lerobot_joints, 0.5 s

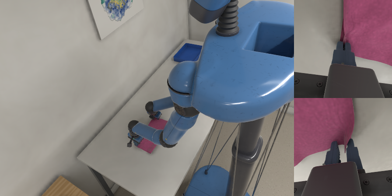R joints -21 23 44 -26 -69 -57, 543 -136 825, 16 -38 -91, 98 -1 18, 17. L joints -10 16 58 0 -64 -80, 543 132 822, 17 -3 -98, -99 1 -17, 2. Torso joints 838. Base. Camera -194 735 2086, 50 -54 -68, -82 -55 -16
{"right_j1.pos": -21.0, "right_j2.pos": 23.4, "right_j3.pos": 44.3, "right_j4.pos": -26.0, "right_j5.pos": -68.9, "right_j6.pos": -56.8, "right_grip.pos": 18, "left_j1.pos": -10.2, "left_j2.pos": 16.2, "left_j3.pos": 58.0, "left_j4.pos": 0.3, "left_j5.pos": -64.2, "left_j6.pos": -80.4, "left_grip.pos": 2, "t1.pos": 838.0, "forward.pos": 0.0, "left.pos": 0.0, "turn_left.pos": 0.0}

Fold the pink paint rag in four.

{"right_j1.pos": -21.0, "right_j2.pos": 23.7, "right_j3.pos": 43.8, "right_j4.pos": -26.1, "right_j5.pos": -68.8, "right_j6.pos": -56.7, "right_grip.pos": 24, "left_j1.pos": -10.1, "left_j2.pos": 16.2, "left_j3.pos": 58.0, "left_j4.pos": 0.3, "left_j5.pos": -64.3, "left_j6.pos": -80.4, "left_grip.pos": 24, "t1.pos": 838.1, "forward.pos": 0.0, "left.pos": 0.0, "turn_left.pos": 0.0}
